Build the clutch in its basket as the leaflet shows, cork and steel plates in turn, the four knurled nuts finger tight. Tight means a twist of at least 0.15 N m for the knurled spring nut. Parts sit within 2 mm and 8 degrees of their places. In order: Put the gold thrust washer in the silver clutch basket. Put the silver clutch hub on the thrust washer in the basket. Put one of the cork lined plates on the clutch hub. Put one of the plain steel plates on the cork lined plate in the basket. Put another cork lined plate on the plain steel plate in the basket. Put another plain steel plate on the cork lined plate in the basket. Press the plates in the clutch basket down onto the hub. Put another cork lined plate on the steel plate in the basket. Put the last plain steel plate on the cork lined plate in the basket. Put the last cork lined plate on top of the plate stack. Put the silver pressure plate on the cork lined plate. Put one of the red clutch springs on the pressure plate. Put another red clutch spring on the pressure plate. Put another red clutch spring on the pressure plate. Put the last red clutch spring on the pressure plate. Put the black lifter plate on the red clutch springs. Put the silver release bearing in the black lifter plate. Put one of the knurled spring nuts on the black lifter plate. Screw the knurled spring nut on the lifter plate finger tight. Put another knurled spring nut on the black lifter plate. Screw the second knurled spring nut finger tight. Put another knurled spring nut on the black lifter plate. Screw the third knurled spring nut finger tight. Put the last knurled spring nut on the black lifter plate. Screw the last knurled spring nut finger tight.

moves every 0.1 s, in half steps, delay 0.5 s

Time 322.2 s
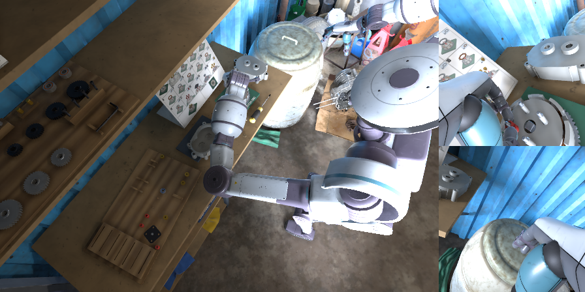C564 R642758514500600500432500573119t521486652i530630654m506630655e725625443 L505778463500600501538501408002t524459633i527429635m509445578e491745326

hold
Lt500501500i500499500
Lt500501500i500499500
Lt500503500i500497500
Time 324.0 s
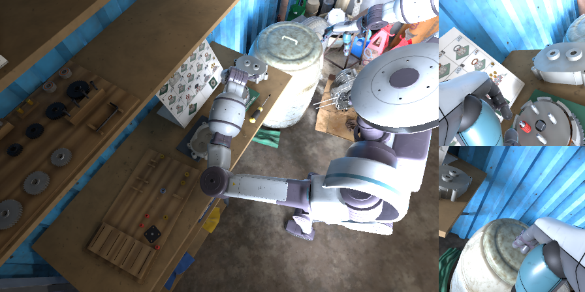C564 R642758514500600500432500573119t521486652i530630654m506630655e725625443 L502768458499600501538501407008t524462633i526422635m509446592e488740324

L440498405e496486401
L440498405e500484402
L440498403e506486401
L440500403500502500500e511486404
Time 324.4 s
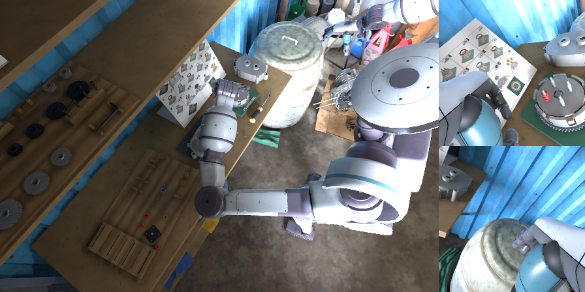C564 R642758514500600500432500573119t521486652i530630654m506630655e725626443 L490765439499600501537502407008t524462633i526422635m509446592e484737305

L438500406e514484408
L440500405e516484412
L440500405e519482415
L440502405
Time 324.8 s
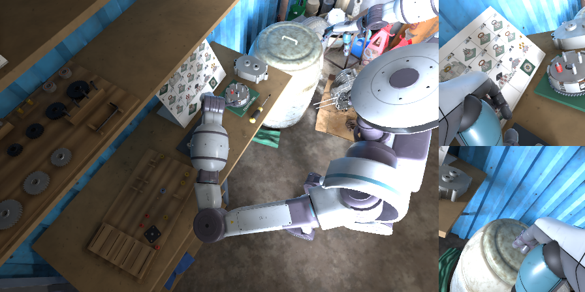C564 R642758514500600500432500573119t521486652i530630654m506630655e725625443 L477764419499600501537501407008t524462633i526422635m509446592e483735284

L440500405500502498500
L440500403
L438500404
L440500405e525476435
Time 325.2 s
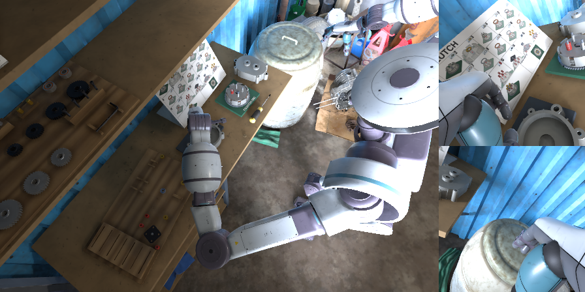C564 R642758514500600500432500573119t521486652i530630654m506630655e725626443 L464764399499600501536501407008t524462633i526422635m509446592e486732264

L440500405498500500500e524474441
L440500405e525478447
L440500405500502500500e526482451
L440500405e524482455
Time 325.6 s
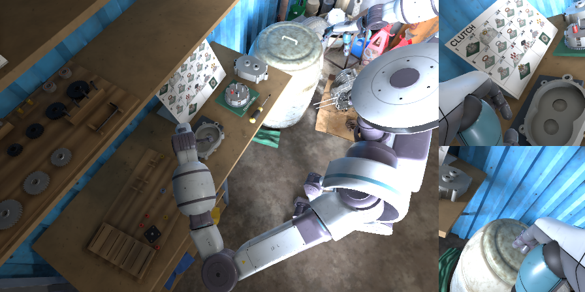C564 R642758514500600500432500573119t521486652i530630654m506630655e725626443 L452764379500600501535501406008t524462633i526422635m509446592e491729248

L440502403
L440504405
L440506405
L438506406498502500500
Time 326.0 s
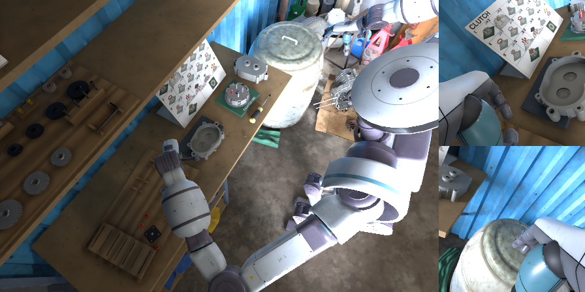C564 R642758514500600500432500573119t521486652i530630654m506630655e725625443 L441764362499600501535501406008t524462633i526422635m509446592e496724235

L440512405
L440514405e509490484
L440520407e510492486
L441526409500502500500e507498493
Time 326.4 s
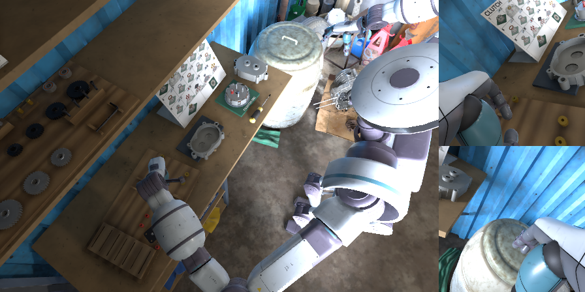C564 R642758514500600500432500573119t521486652i530630654m506630655e725626443 L428765342500600501534501406008t524462633i526422635m509446592e502721226

L448540414
L454550425
L469554451
L481548475
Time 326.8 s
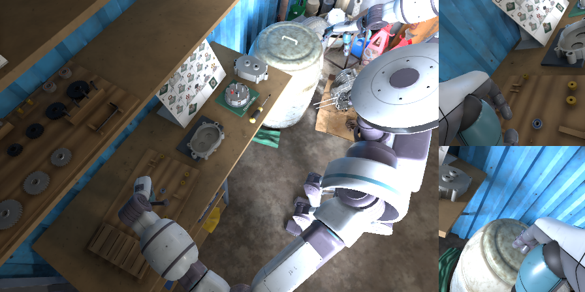C564 R642758514500600500432500573119t521486652i530630654m506630655e725626443 L414767320499600501533501406008t524462633i526422635m509446592e505720221

L492530491
hold
hold
hold
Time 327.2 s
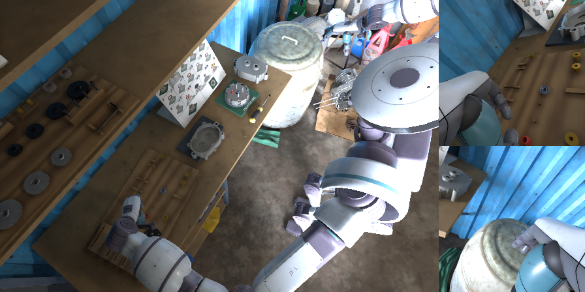C564 R642758514500600500432500573119t521486652i530630654m506630655e725626443 L404776303500600501532501405008t524462633i526422635m509446592e506721221

L505516505t500502500i500498500
L510532510
L510540510
L505534507
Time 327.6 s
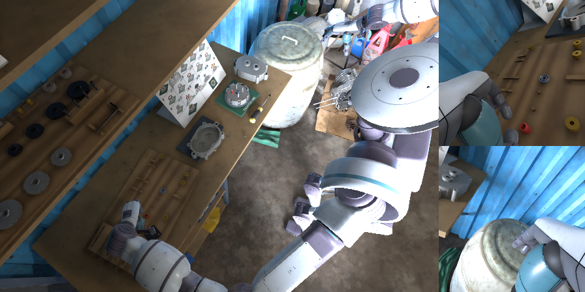C564 R642758514500600500432500573119t521486652i530630654m506630655e725626443 L402781301500600501532501405008t524462633i526422635m509446592e505723222

L505528505
L502524502
L500514500
L500506500
